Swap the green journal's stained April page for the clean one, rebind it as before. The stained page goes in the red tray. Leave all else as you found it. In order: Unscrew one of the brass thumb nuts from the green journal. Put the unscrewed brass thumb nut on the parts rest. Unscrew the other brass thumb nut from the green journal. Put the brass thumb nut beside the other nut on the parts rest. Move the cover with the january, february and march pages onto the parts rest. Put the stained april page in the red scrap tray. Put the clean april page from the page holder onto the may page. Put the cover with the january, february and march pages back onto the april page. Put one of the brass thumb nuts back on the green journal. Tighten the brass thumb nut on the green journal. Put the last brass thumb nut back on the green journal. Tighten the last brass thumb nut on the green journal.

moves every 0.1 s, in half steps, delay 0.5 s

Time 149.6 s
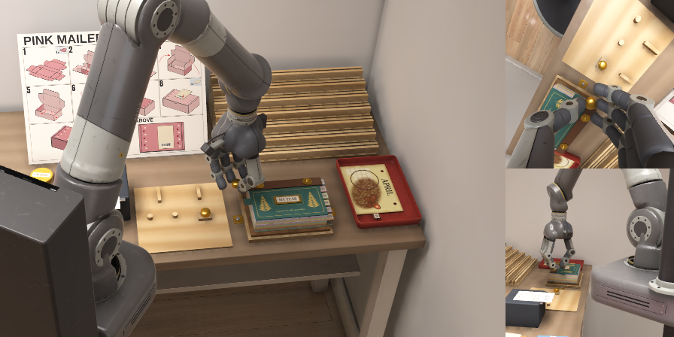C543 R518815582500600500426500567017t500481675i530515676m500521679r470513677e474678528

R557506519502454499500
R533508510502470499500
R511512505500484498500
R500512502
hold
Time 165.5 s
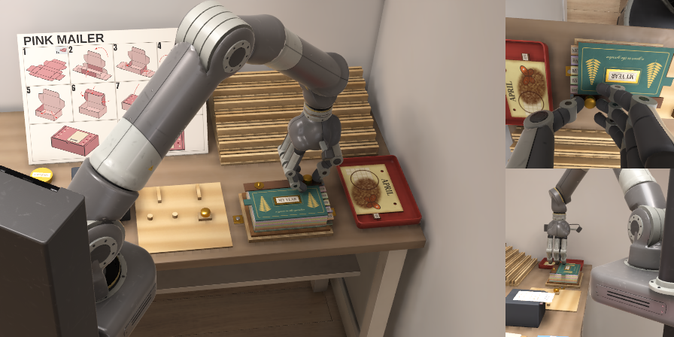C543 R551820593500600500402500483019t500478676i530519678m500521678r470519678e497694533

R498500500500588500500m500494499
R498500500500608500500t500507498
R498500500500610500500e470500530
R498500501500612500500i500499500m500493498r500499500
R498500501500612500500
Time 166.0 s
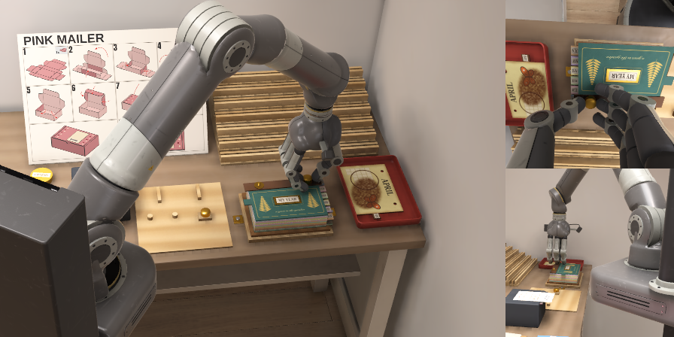C543 R552820593500600500400500496017t500480675i530516677m500521678r470517677e496693534

R500500502500610500500
R500500502500610500500
R500500502500610500500i500499500r500499500
R500500502500610500500
R500500502500612500500e470510534
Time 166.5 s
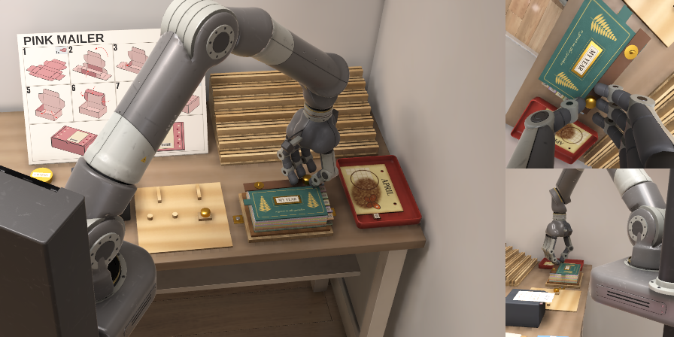C543 R551820593500600500448500585017t500480675i530516677m500521678r470516677e489694542

R501500502500614500500
R501500502500616500500
R502500500500616498500
R502500500500616498500r500501500
R502500500500616500500t500506498i500501500e467524537
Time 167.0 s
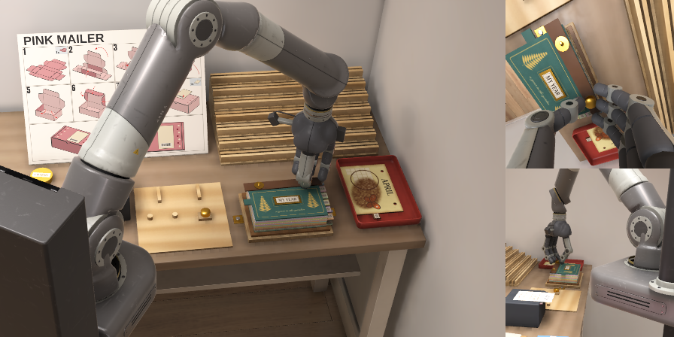C543 R551820593500600500550500587017t500480676i530515677m500521678r470515677e482696549

R502500500500616500500
R502500500500616500500
R500500498500618500500
R500500498498616500500
R500500498498616500500t500507498i500499500r500499500
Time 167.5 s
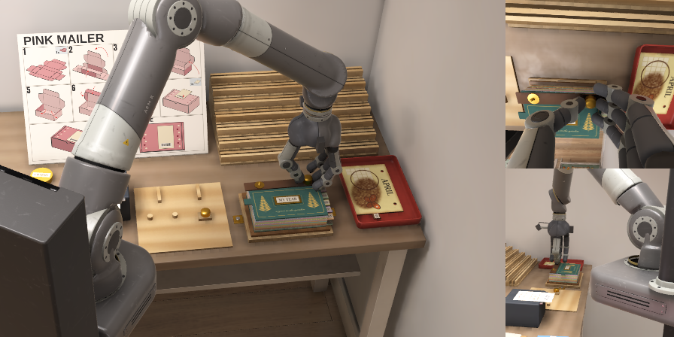C543 R551820593500600500600500493017t500480676i530515677m500521678r470515677e474700559

R500500500500616500500m500493498e469544538
R500500498500616500500
R500502498500616500500
R500502498500594500500t500506498
R498500500500546500500
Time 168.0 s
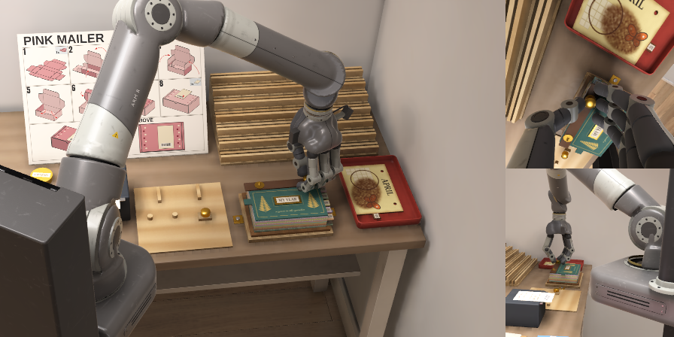C543 R551820593500600500537500407017t500480676i530515677m500521678r470516677e465709569

Rt500505498i500501500r500501500
R499500498500500500500
hold
R500500500500496500500t500503499m500497499
R500500500500492500500t500501500i500499500m500499500r500499500
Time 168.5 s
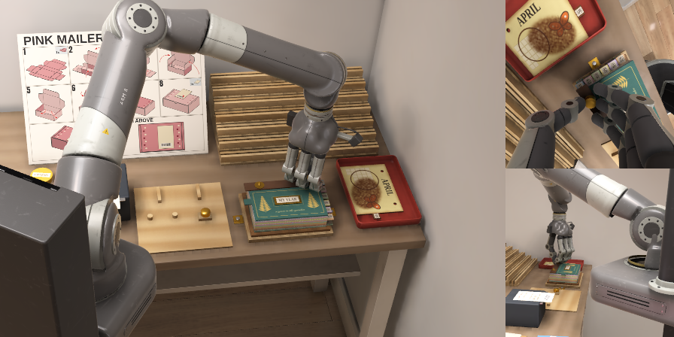C543 R551820593500600500452500412017t500480676i530515677m500521678r470515677e459720576

R498500500500486500500t500499500i500501500m500502500r500501500
R498500500498478500500t500497500i500503500m500503500r500503500
R500500500498456500500t500496500i500504500m500504500r500504500
R500502500500422500500t500495500i500506501m500504500r500505501
R500500498500396500500i500506501m500501500r500505501
R500498498500388500500r500505501
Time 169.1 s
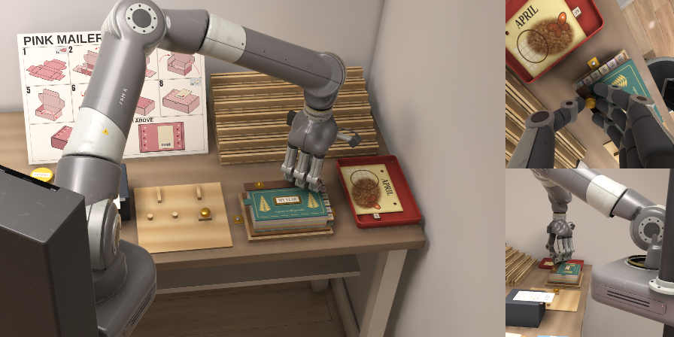C543 R551820593500600500455501411018t500480676i530515677m500521679r470516677e459719576

R500498500500386500500e528464467
R500498500500388502500i500502500
R500500500500388500500
R500500500500386500500
R500500500500388500500
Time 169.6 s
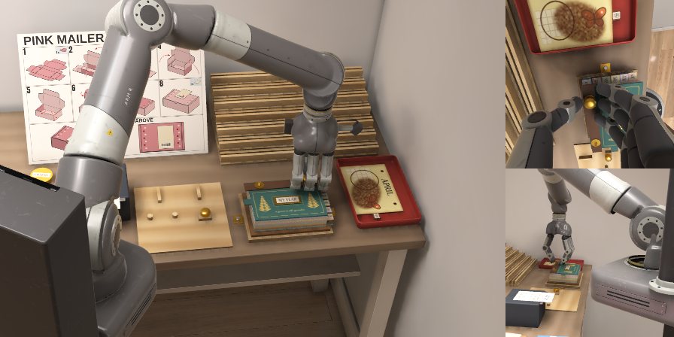C543 R551821593500600500521500402028t500474676i530522678m500525679r470521677e465709569

R500500498500386500500m500493497
R498502491498382501500t500507498m500491497
R503504478496384499500t500509497i500498499m500491497r500498499
R514508466496384499500t500507498e531486470
R524512458497384497500
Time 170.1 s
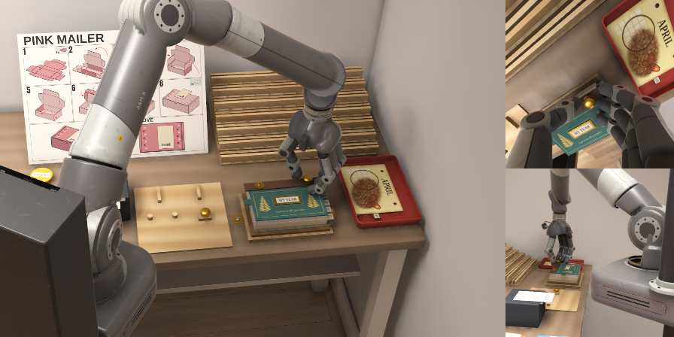C543 R551820593500600500596500472043t500468678i530524678m500534681r470524678e473701560

R518512473500384500500t500496502i500501501m500500501r500503502
R498500500500382500500
R492500506498384500500r500502501
R497500503498386500500
R500500500500386500500m500499500
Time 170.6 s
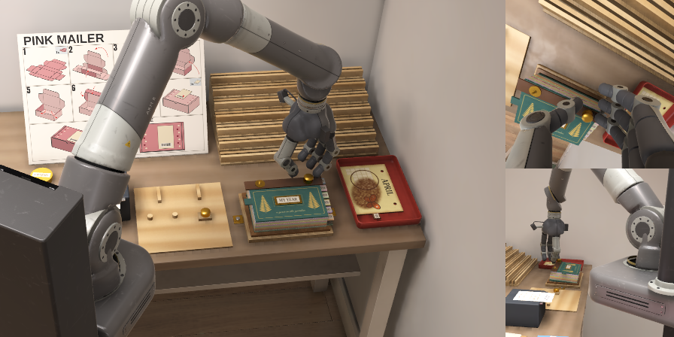C543 R551820594500600500569500572024t500477674i530523677m500524677r470521677e481696551

R498500500500386500500
R500500498500388500500
R502500499500388502500e523502479
R500500498500390502500
R500502500500392500500
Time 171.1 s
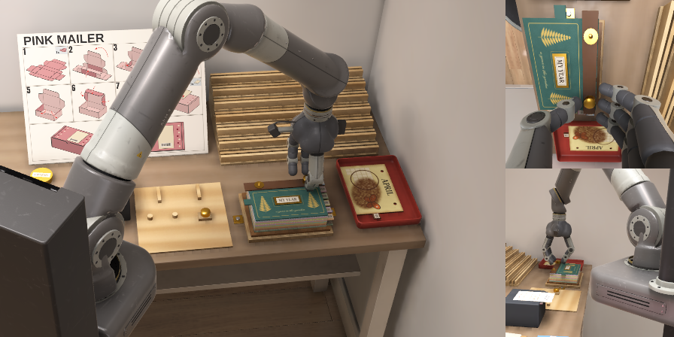C543 R551820593500600500466500594027t500474676i530524678m500525678r470524678e489694542

R500500500500410500500
R500500500500452500500
R500500502500486500500
hold
hold
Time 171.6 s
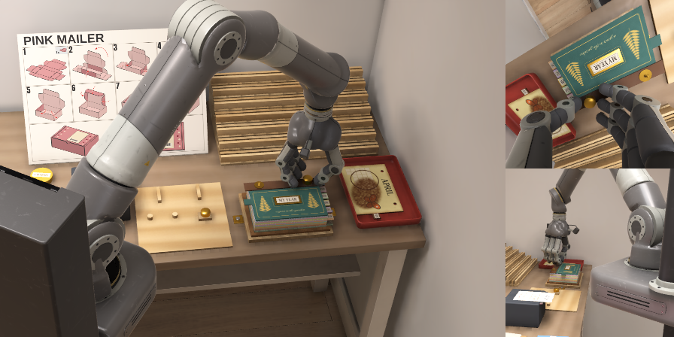C543 R551820593500600500401500514027t500474676i530524678m500524678r470524678e496693535

Rt500505500i500495500m500494500r500495500
hold
Rt500505500i500495500m500494500r500495500
Rt500501500i500500499m500499500r500500499
Rt500503498i500499499m500498498r500499499
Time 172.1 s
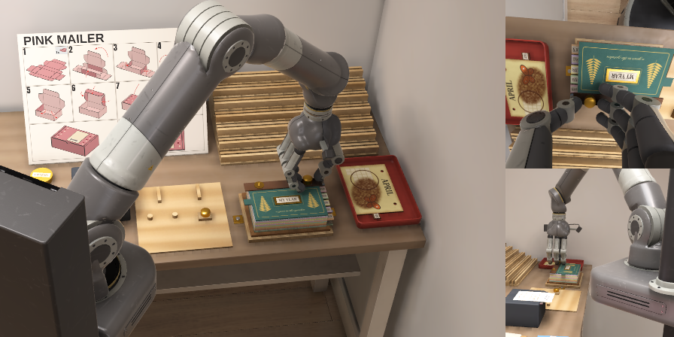C543 R551820593500600500402500482027t500474676i530524678m500524678r470524678e497694534

Rt500507497i500498499m500496498r500498499
R500500498500518500500t500508497i500497499m500495498r500497499
R500500498500562500500
R498500500500598500500i500498500m500494499r500498500
R498500500500610500500
R498500500500610500500m500493498
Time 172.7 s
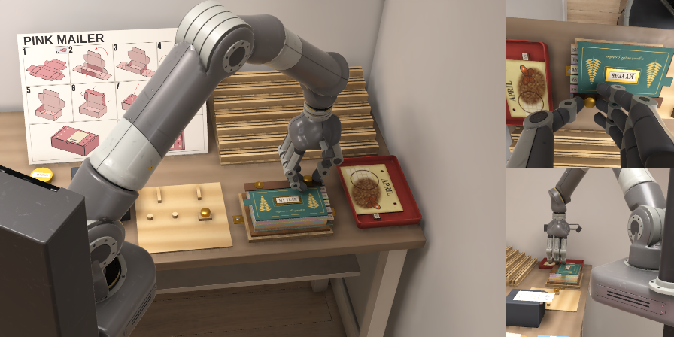C543 R551820593500600500402500482018t500479675i530519677m500520678r470519677e497694534

R498500500500610500500i500499500r500499500
R498500500500610500500t500507498i500499500r500499500e470502532
R500500502500612500500
R500500502500612500500r500499500
R500500502500610500500i500499500m500493498
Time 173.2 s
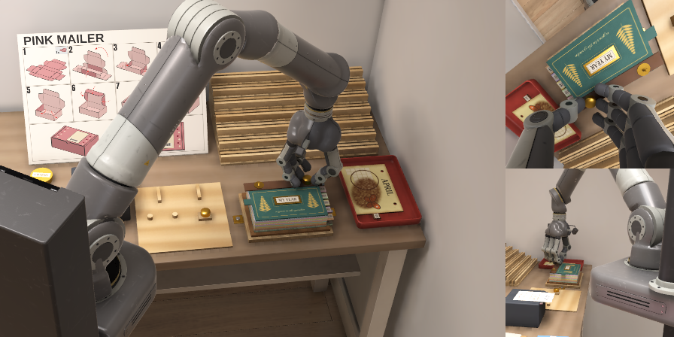C543 R551820593500600500422500562017t500480675i530516677m500520678r470516677e492693539

R500500500500610500500
R500500502500612500500m500492498
R500500502500614500500r500499500
R500500502500616500500
R500500502500616500500e465520537
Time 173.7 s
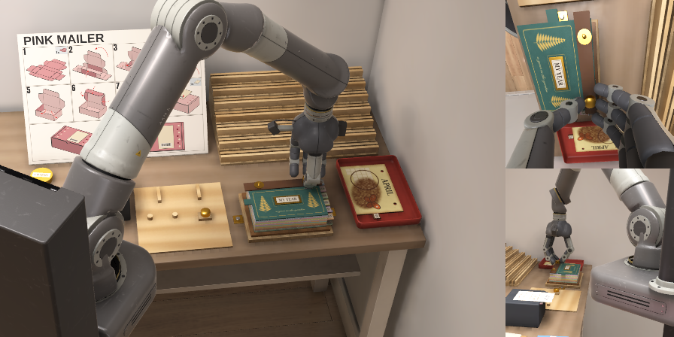C543 R551820593500600500517500598017t500480675i530515677m500520678r470515677e485695547

R500500500500616500500
R502500500498616500500
R502502500498616500500
R502502500500616500500
R500500500500618500500t500506498m500493498
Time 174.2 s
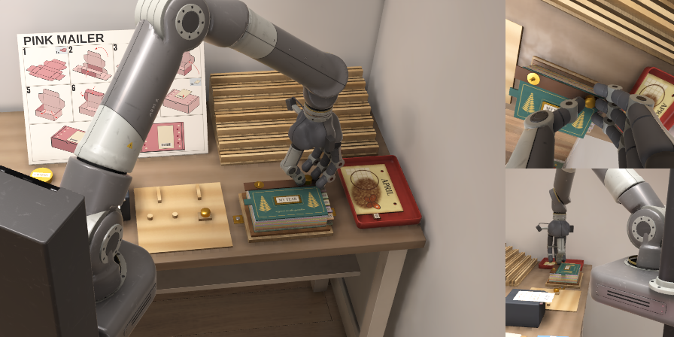C543 R551820593500600500596500529016t500480675i530515677m500520679r470514677e476698556

R500502500500618500500
R500502500500616500500m500492497e466542539
R500500498500616500500
R500500498498616500500
R500500498498612500500
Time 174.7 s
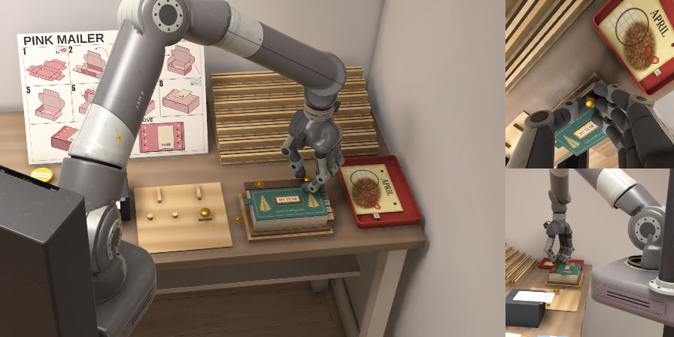C543 R551820593499600500567500426016t500480675i530515677m500520679r470514677e468706565

R500502500500576500500
R500500500500528500500
hold
hold
R500500500500494500500t500503499m500495499
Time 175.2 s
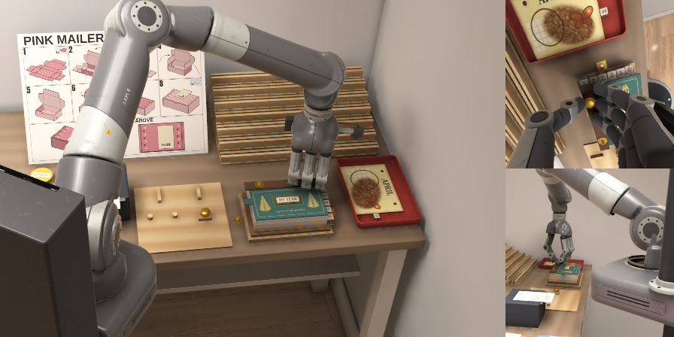C543 R551820593500600500463500407016t500480675i530515677m500520679r470514677e460718575

R500500498500488500500t500501500m500499500
R500500498500480500500t500499500i500501500m500501500r500501500
R500502500500468500500t500497500i500503500m500503500r500503500
R500502500500436500500t500496500i500505500m500504500r500505500
R500500500500404500500t500496500i500505500m500504500r500505500
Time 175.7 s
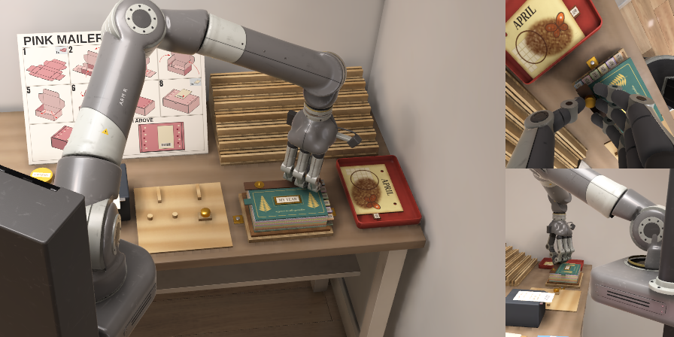C543 R551820593500600500453500412017t500480675i530515677m500520679r470514677e459719576

R500498498500390500500i500505501r500506501
R500498500500386500500t500498500i500504501r500505501e524462469
R500500502500386500500i500504501m500500499r500504501
R500500500500388500500t500499500m500499499
R500498498500388500500r500502500
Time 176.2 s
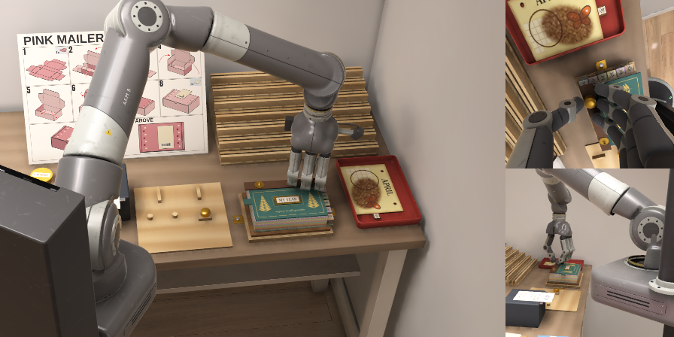C543 R551821593500600500502500400025t500476676i530519677m500524679r470518677e463713572

R500500500500388500500
R500500500500388500500
R499500498500388502500
R500500500500388502500
R500500500500386500500e525484471
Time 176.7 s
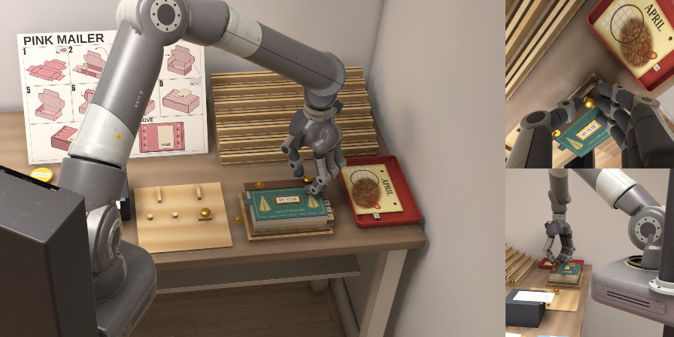C543 R551820593500600500590500456027t500474676i530524678m500524678r470523678e471703562

R500500500500388500500
R500500500500388500500
R502500499500388500500
R500500498500388500500
R498500500500388500500
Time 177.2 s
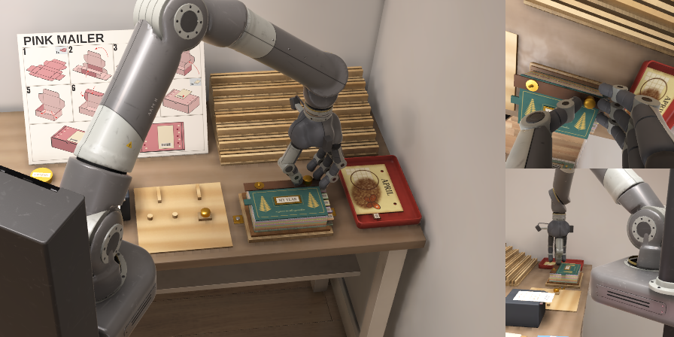C543 R551820593500600500581500559027t500474676i530524678m500524678r470524678e479697553

R500500502500388502500
R500500500500388502500
R500500500500388500500e522498476
R500500500500388500500
R500500500500388500500
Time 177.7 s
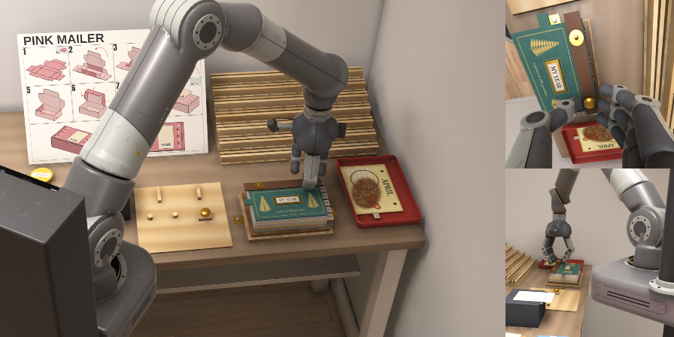C543 R551820593500600500485500599027t500474676i530524678m500524678r470524678e487694544

R500500498500390500500
R500500500500396500500
R500500502500434500500
R500500500500478502500
hold
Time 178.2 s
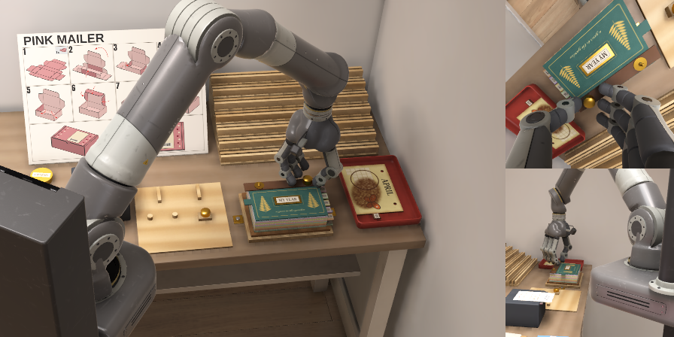C543 R551820593500600500405500533027t500474676i530524678m500524678r470524678e494694537

R500500500500500500500
hold
Rt500501500i500499500
Rt500505500i500495500m500495500r500496500
hold
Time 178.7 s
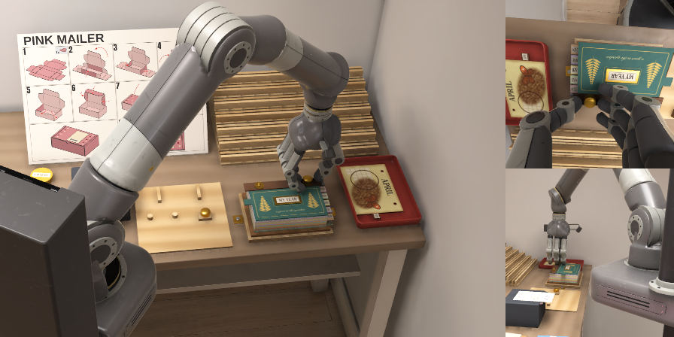C543 R551820593500600500402500482027t500474676i530524678m500524678r470524678e498694533

Rt500505500i500495500r500496500
Rt500504500i500496500m500495500r500496500
Rt500501500i500499500m500499500r500501500
Rt500504498i500499499m500498499r500499499
Rt500507497i500498499m500496498r500498499
Rt500508497m500495498
R499500498500530500500i500497499m500494498r500497499
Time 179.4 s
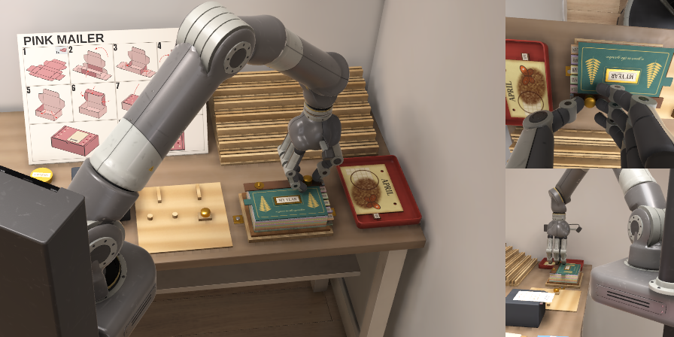C543 R551820593500600500402500482019t500478676i530518678m500521678r470520678e497694533

R499500498500576500500r500498500
R498500500500604500500e473498529
R498500500500612500500
R498500500500612500500t500507498r500499500
R498500501500612500500
R498500501500612500500m500493498
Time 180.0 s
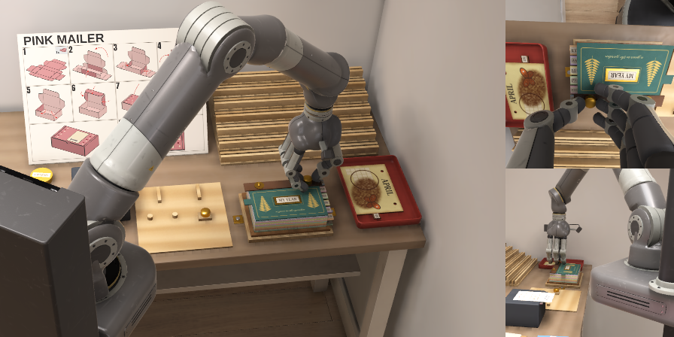C543 R551820593500600500400500500017t500480675i530515677m500520678r470517677e496694535

R498500501500610500500
R498500501500610500500
R500500502500612500500i500499500e468508534
R500500502500612500500
R500500502500612500500
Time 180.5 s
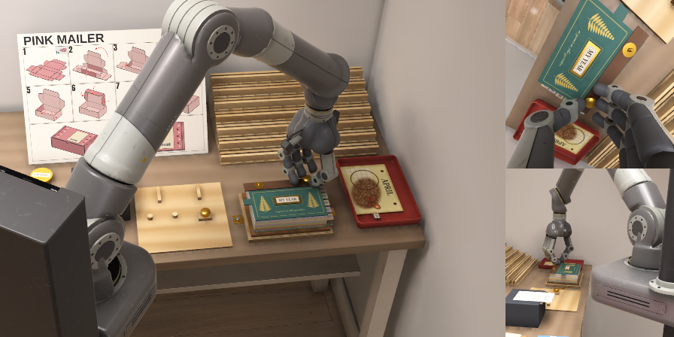C543 R552820593500600500451500587017t500480675i530514676m500520678r470516677e489694542

R500500502500614500500
R500500502500616498500r500499500
R500500502500616498500
R501500502500616500500
R501500502500616500500e468528540
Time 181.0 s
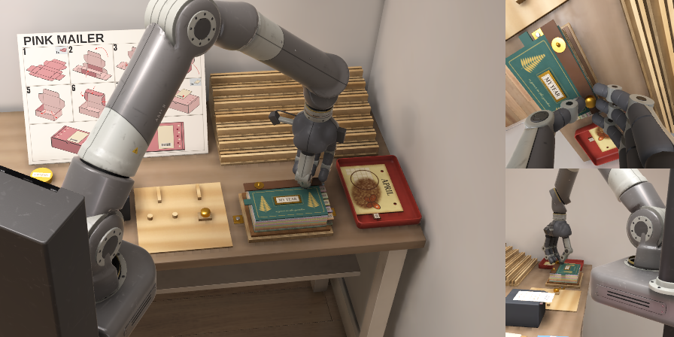C543 R551820593500600500554500584017t500480675i530514676m500520678r470516677e481696551

R502500500500616500500
R502500500500616500500
R502500499500618500500m500492498
R502500499498616500500
R500502498498616500500
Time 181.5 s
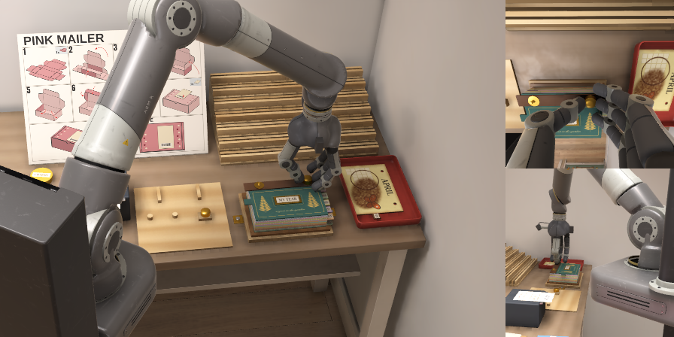C543 R551820593500600500599500488017t500480675i530514676m500520678r470515677e472701560

R500502498500616500500m500493498e467546537
R500500498500616500500
R500502498498606500500t500506498
R500502498500562500500
R500500498500518500500
